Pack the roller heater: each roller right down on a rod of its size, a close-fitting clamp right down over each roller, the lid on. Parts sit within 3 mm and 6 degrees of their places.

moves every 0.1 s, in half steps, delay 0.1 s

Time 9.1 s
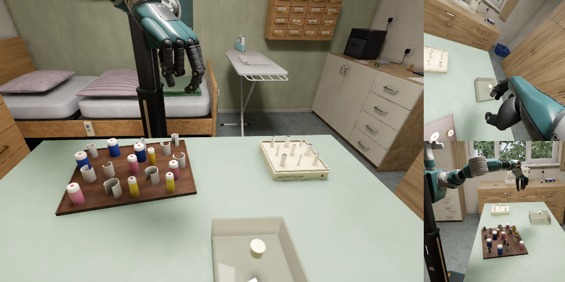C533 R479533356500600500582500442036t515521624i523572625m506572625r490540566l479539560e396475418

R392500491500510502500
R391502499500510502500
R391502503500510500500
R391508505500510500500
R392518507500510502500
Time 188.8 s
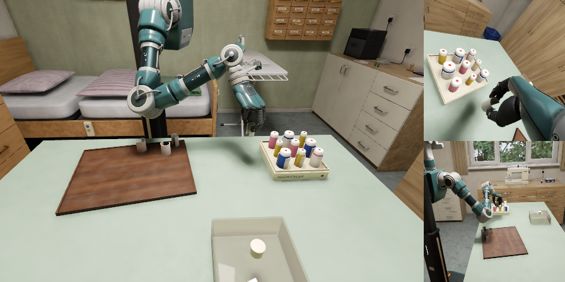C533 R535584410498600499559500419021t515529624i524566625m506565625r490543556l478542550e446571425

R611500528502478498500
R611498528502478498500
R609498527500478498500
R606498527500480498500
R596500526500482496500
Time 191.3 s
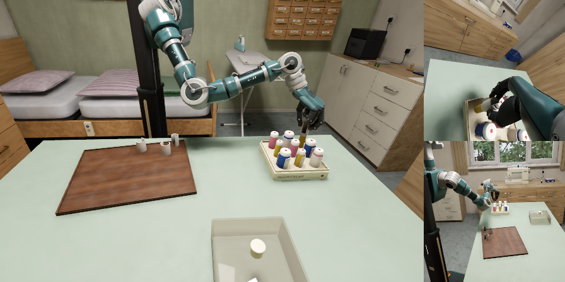C533 R585590421499600499581500442022t514529624i524566625m506565625r490544556l478542551e486566432

R498542502
R498544502
R500540504
R500534504
R500528502
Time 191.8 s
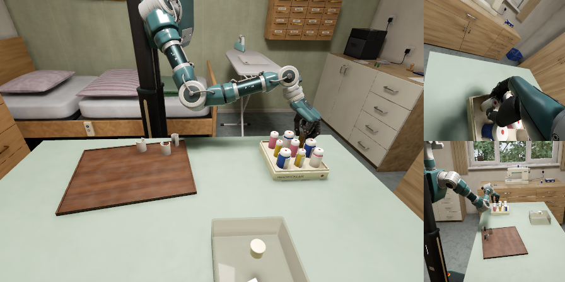C533 R585601421499600499582500442022t515529624i523566626m506565625r490543556l478542551e484568434

R500520502
R498510502
Rt499508498
hold
Rt500510498i500495499m500495499
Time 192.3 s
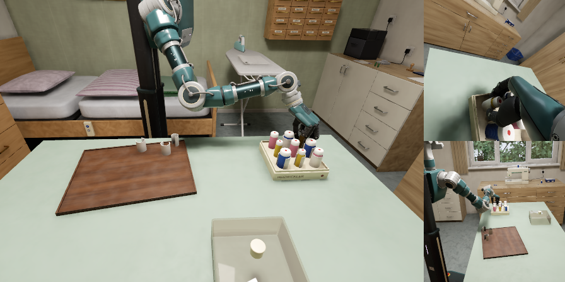C533 R585604421499600499582500442022t515529624i523566625m506565625r490543556l478542551e483569435

Rt500508498i500496499m500496499
Rt500502500i500499500m500499500
Rt500499500i499501500m500501500
Rt500499500i499502500
Rt500498500i500502500m500502500
Rt500498500i500503500m500503500
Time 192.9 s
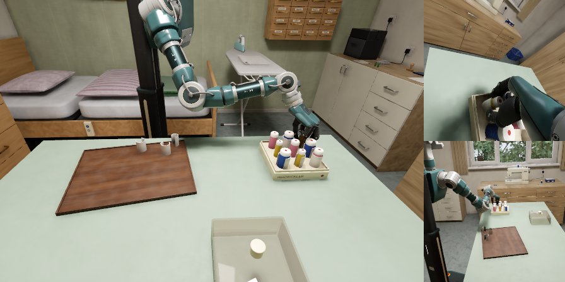C533 R585604421499600499581500442025t514527624i523568626m506566625r490543556l478542551e483569435

hold
Rt500498500r500498502l500499501
R500494502r500498506l501498505
R500474502r500500505l501499503
R496452502t501497500i500502500m500503500r500500503l501499505
R476440501500498500500t501493500i500506500m500507500r500500502l501499504
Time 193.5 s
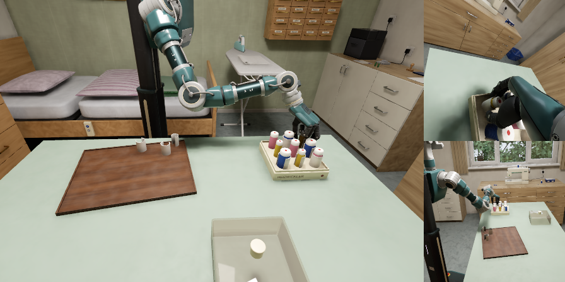C533 R585603421499600499582500442030t514524624i523570626m506569625r490541561l478540555e483569435

R451442502500496500500r500500502
R421462501500494500500t500496500r500500502l500500502
R402484498500492500500r500500502l500500501
R391498499500492502500r500500502e398506461
R389502499502492502500
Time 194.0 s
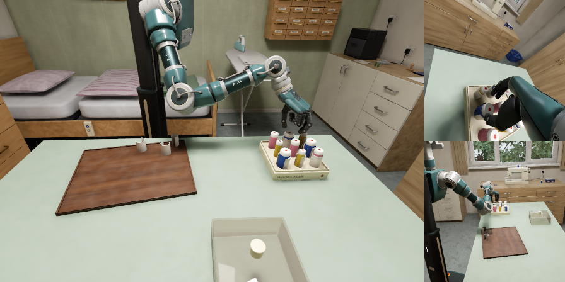C533 R571591420500600498584499445043t515518624i523576626m506576625r490541564l479539559e471570429

R389502499502492502500r500499501
R391500501500490500500r500499501
R391500501500490500500
R389500499500492502500
R389500499500492502500
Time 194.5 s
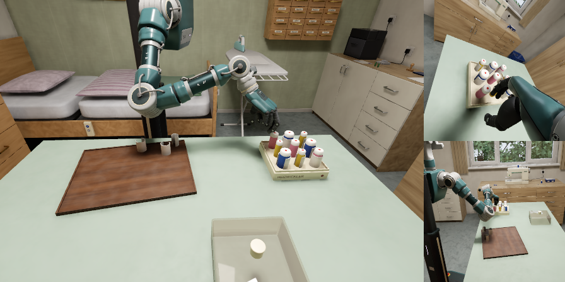C533 R542591420500600499588499452043t515518624i523576626m506576625r490540566l479539559e442567421

R391500499502492502500
R391500499502492502500
R391500499500492500500
R391500501500492500500
R389502501500492502500
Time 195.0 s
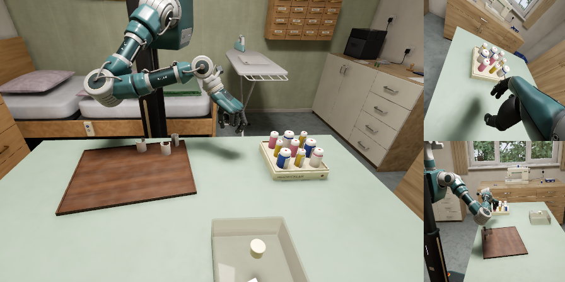C533 R514591419500600500591500459043t515518624i523576626m506576625r490540566l479539559e410557423

R391504499500492502500
R391508499500492502500e405474601
R393510499500492502500e424498628
R393512499500492502500e443508638
R397516500500492502500e460506632
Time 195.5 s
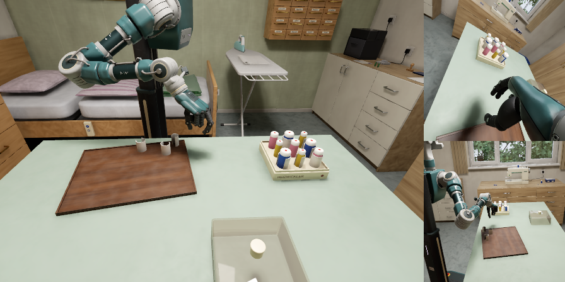C533 R485592418500600500594500466043t515518624i523576626m506576625r490540566l479539559e383550447

R402522498500492502500e477510622
R415528500500492502500e495516604
R432532500500492502500e499508574
R456536501
R476534499
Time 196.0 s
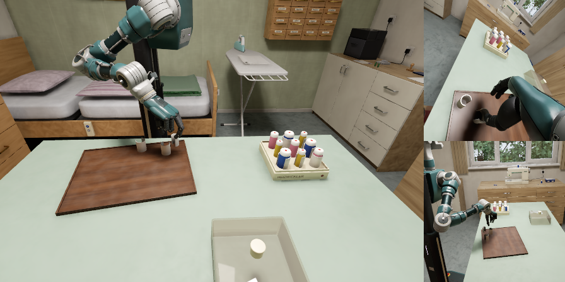C533 R461598417499600500596500472043t515518624i523576626m506576625r490540566l479539559e377552477

R490522501500498500500
R498508502
hold
hold
hold
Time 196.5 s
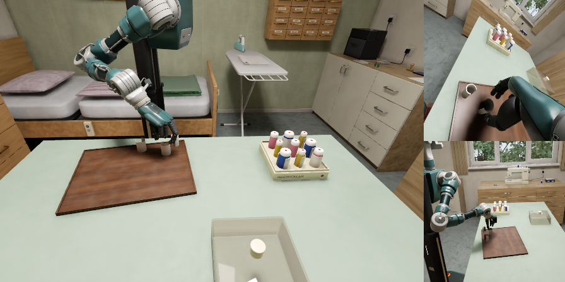C533 R457603417500600500596500474043t515518624i523576626m506576625r490540566l479539559e377552480

hold
R506500501
R508500499
hold
hold
hold
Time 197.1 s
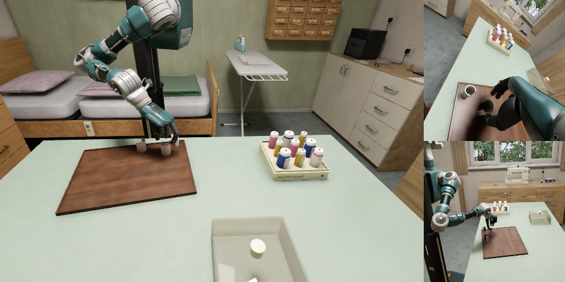C533 R458603417500600500596500474043t515518624i523576626m506576625r490540566l479539559e377552479

R502512502
R502524502502500502500
R502530500
R502528500
R502520502
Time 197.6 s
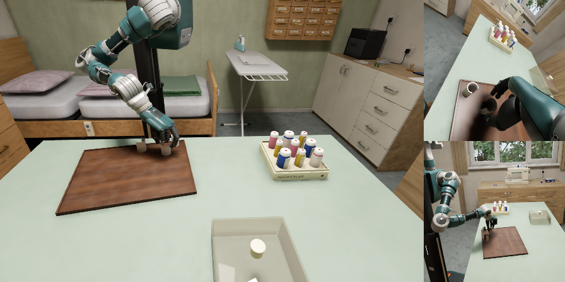C533 R458608417499600500596502474043t515518624i523576626m506576625r490540566l479539559e378553479

R502512502
R502506500
hold
hold
Rt500503500i500497500m500498500
Rt500508500i500491500m500492500
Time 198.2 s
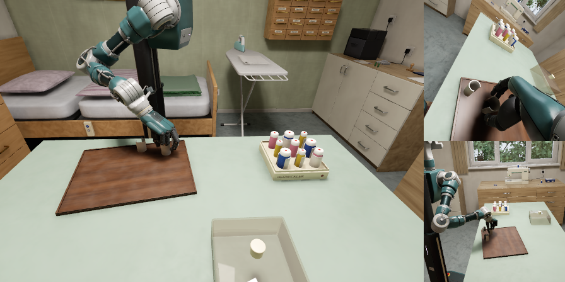C533 R458610417499600500596501474043t515518624i523576626m506576625r490540566l479539559e379554480

Rt500502500i500499500m501500500
Rt500506499i500497499m500498499r500500499l500500499
Rt500503500i500495500m500497500r500500501l501500500
Ri500495500m500496500
Rt500498500i500501500m500496500r500500501l500500501
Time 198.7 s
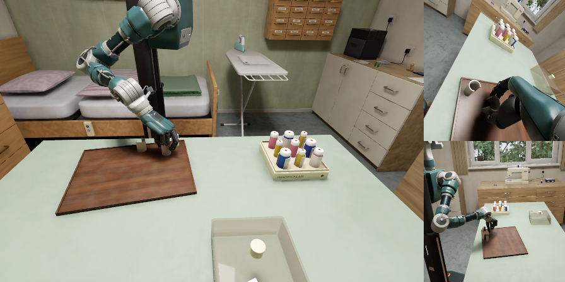C533 R458610417499600500596501474031t515524624i524569626m506570625r490540566l479539559e379554480

Rt501500500i500499499
Rt500505499i500496499m500499500r500500499
Rt500509498i500493499m500498499r500500497l501500497
R504496502t500508499i500495500
R504476502t501508499i499495499m500497499r500500497
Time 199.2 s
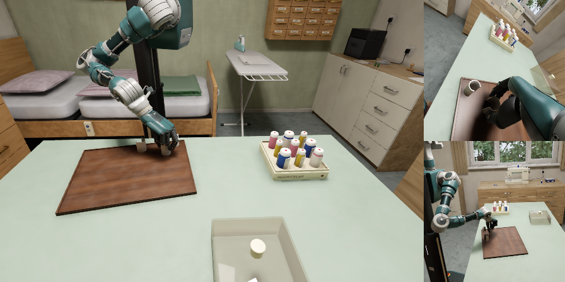C533 R458610417499600500596501474028t515525624i524568625m506568625r490540565l479539558e379554480

R506452501498502500500r500500497l500500497
R518430498498506500500r500500497
R536420498500510500500r500500497
R561422495500512500500r500500497l501501498e530540453
R581434494500512500500e558568441
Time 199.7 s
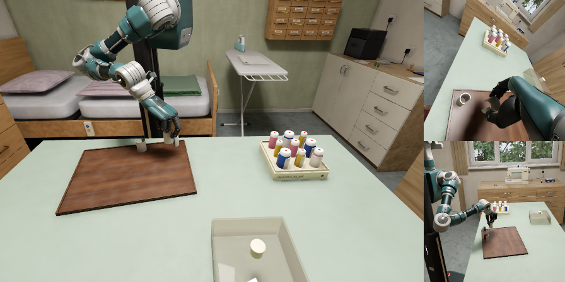C533 R463595416499600500595501469028t515525624i524568625m506568625r490540560l479539555e378553476

R596450492500514500500r500501498l500501498e570568422
R602466490500514500500e572552408
R604478490500512500500l500501499e578544405
R606486491500512500500r499501499l500501499
R608492491500514500500
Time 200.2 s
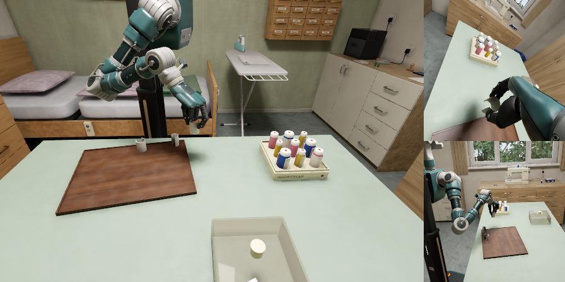C533 R488585414499600500591501458028t515525624i524568625m506568625r490541558l479541552e395568456

R610496491500514500500
R610498493498512498500t502509498i499494499r500501499
R608498493498512498500t502511497m500497499
R606498493500512498500r500501499
R606498491500512500500i499493498r500501499
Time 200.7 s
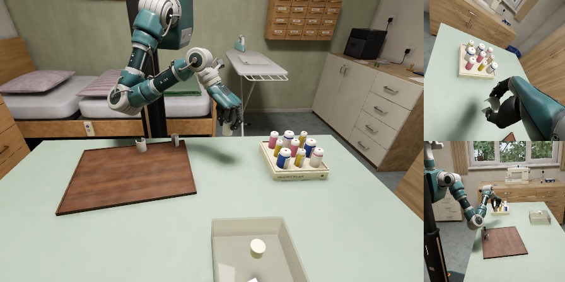C533 R516584411499600499585501447028t515525624i524568626m506568625r490542557l478541552e422574437

R608498491498514500500t501510498m500496499
R608498493498514498500e612506489
R605498495500512498500
R603498494500512498500
R602498492498512498500
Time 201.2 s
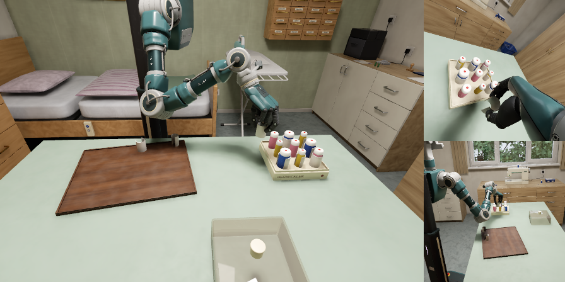C533 R545584408498600499578501437028t515525624i523568625m506568625r490543556l478541551e451576431

R599498494498512498500
R589498495500510498500
R577500497500510498500
R559500497
R542500499498504498500
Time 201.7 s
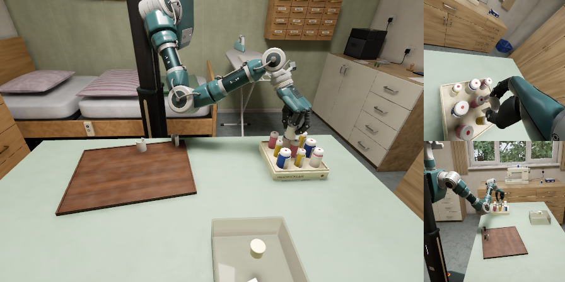C533 R568584406498600499571500430028t515525624i523568625m506568625r490543556l478541551e476572433

R522498501t501509499i500494499m500498500l500501499
R508498503500502500500t501507499i500495499m500499500
hold
Rm500498499
Rl500499501
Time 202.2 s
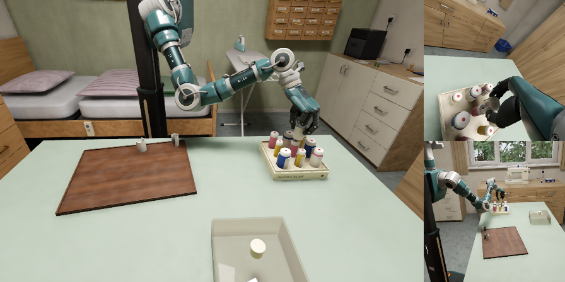C533 R573584406499600499570500429028t515525624i524568626m506568625r490543556l478542551e481570435

hold
R496498503
R494498503
hold
hold
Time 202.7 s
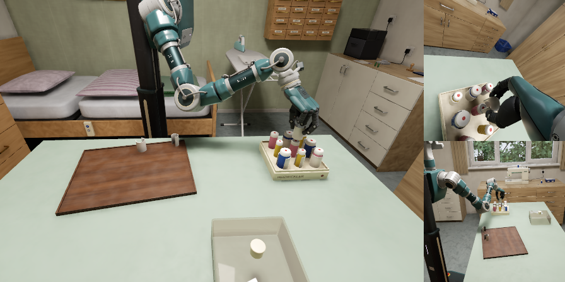C533 R572584406499600499570500429028t515525624i524568625m506568625r490543556l478541551e481570435

hold
R498510504
R497520506
R497522506
R500520502
R500524502
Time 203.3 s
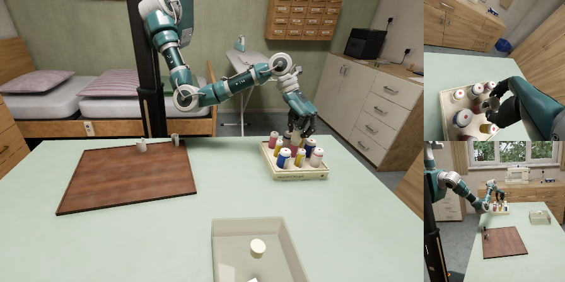C533 R572588406499600499570500429028t515525624i524568625m506568625r490543556l478541551e480571435

R500532502
R498540502
R498546502
R498542504
R500534504
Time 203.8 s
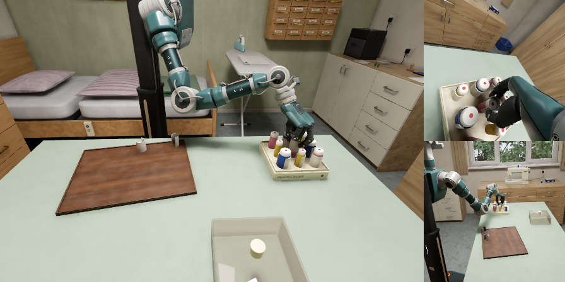C533 R572598406499600499570500429028t515525624i524568625m506568625r490543556l478541551e477573437

R500526504
R500520502
R498510502
R498502502
hold
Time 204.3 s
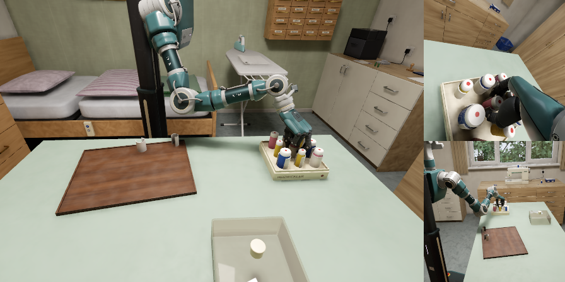C533 R572604406499600499570500429028t515525624i524568625m506568625r490543556l478541551e476575439

hold
Rt501504499i499497499m500499500
Rt500501500i500500501m500500501
Rt500499500i500501500m500501500
Rt500498500i500502500m500502500
Rt500498500i500502499m500503499
Rt500497500i500503500m500503500
Rt500498500i500503500r500499502l500500501
Rr500499504l501497503
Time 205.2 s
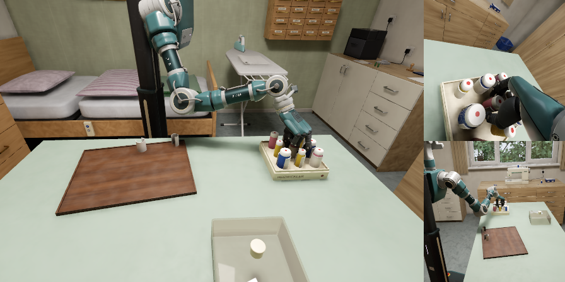C533 R572604406499600499570500429034t515522624i524571625m506571625r490543556l478541551e476575439

R498486502r500497505l501498505
R498462502r500499506l501499503
R483442504500496500500t500497500i500503500m500504500l501500502
R459436507500490500500r500501503l500500502
R430448510500484500500r500500502
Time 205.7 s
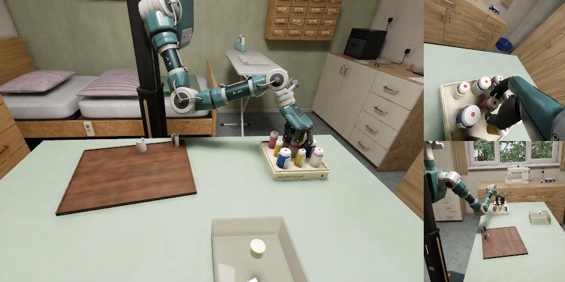C533 R571597406499600499571500429038t515520624i524574626m506573625r490540563l479539556e476574437

R406468511500478500500r500500502l500500502
R394486513500474500500
R389494515500472500500l501500502e382500478
R391498515502474500500e379492481
R391500515502474500500e378488489
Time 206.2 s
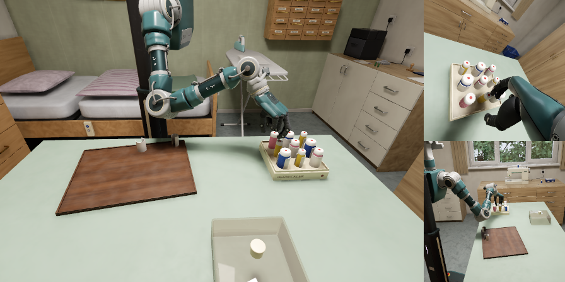C533 R548590409500600498583499445043t515518624i524576626m506576625r490541566l479539559e453576431

R391500515500472500500e377484499
R389500515500472502500e378478509
R389500515500474502500
R389500515502474502500
R391500515502474502500
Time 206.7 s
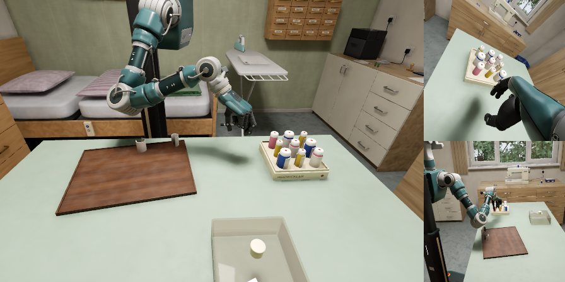C533 R520589412500600499594500466043t515518624i524576626m506576625r490541566l479539560e421571432

R392500513500474500500
R391500515500474500500
R391500515500474502500
R394502513502472502500e420456563
R396502513502472502500e431462568
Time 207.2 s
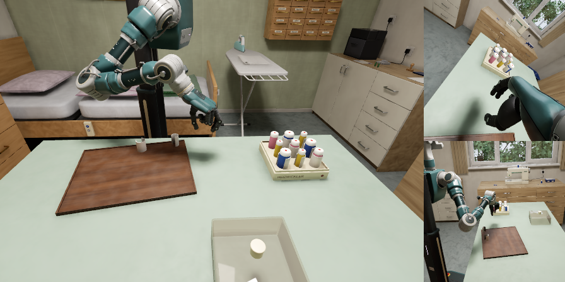C533 R491589415500600499599500490043t515518624i524576626m506576625r490541566l479539560e393560445

R396504513500474502500e454486583
R393508515500474502500e480514594
R393512515502474502500e499524593
R395514515502472502500e491504573
R400518514502472502500e478478552
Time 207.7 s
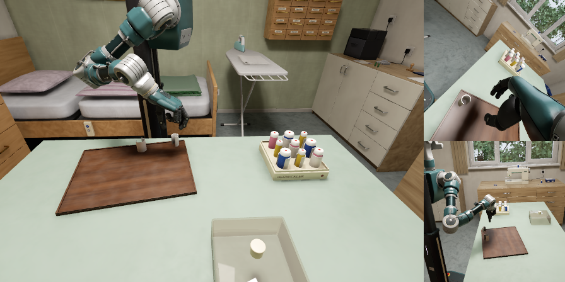C533 R463590418500600499599500514043t515518624i524576626m506576625r490541566l479539560e382558468

R402524514502474502500e473468541
R410530513502476502500
R424534511500478502500
R447538508500482502500
R471538505502488502500
